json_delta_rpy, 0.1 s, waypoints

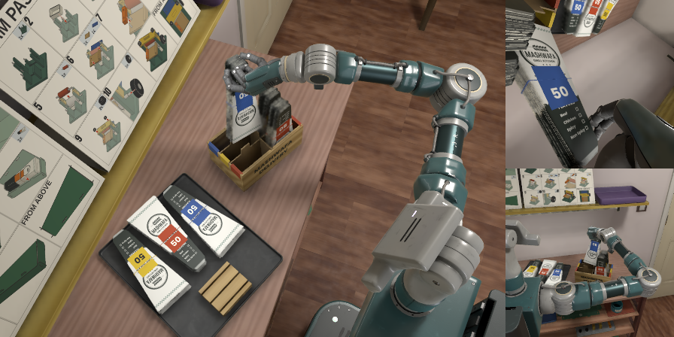R 614 -349 367, 95 -28 -15, 20 90 -38, 42, tips 18 17 124, 23 78 126, 6 71 124, -10 43 56, -22 42 51. Base. Camera 175 281 1317, 25 -38 -89, -87 -49 -4

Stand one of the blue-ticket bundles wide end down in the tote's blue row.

{"arm": {"position": {"x": 3.0, "y": 11.2, "z": 4.4}, "rotation": {"roll": -0.3, "pitch": 0.0, "yaw": 0.1}, "grip": 0.25, "thumb": {"thumb_x": -0.6, "thumb_y": 11.9, "thumb_z": -1.8}, "index": {"index_x": 0.3, "index_y": -13.0, "index_z": -2.2}, "middle": {"middle_x": 0.3, "middle_y": 0.7, "middle_z": 0.3}, "ring": {"ring_x": -0.1, "ring_y": 0.2, "ring_z": -0.1}, "little": {"little_x": 0.4, "little_y": 0.0, "little_z": -0.1}}, "base": {"forward": -0.2, "left": 0.0, "turn_left": 0.0}}
